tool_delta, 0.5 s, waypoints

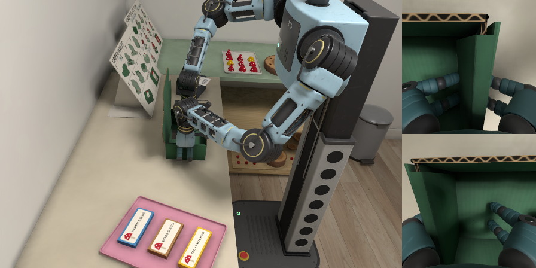R -18 783 1098, 0 100 6, -1 6 -100, 66, tips 18 -41 126, 19 41 126, -19 41 126, -19 -40 126. L -20 795 914, -1 100 5, 0 5 -100, 23, tips 19 19 107, 19 -20 108, -19 -19 107, -19 18 107. Base. Camera 1558, 3 60 80, 100 -5 0

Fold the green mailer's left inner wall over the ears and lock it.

R501500506502500500503t500500499i500502501m500504500r500499500 L500502497518501500482t500496499i500507496m500510496r500493497 B500500500
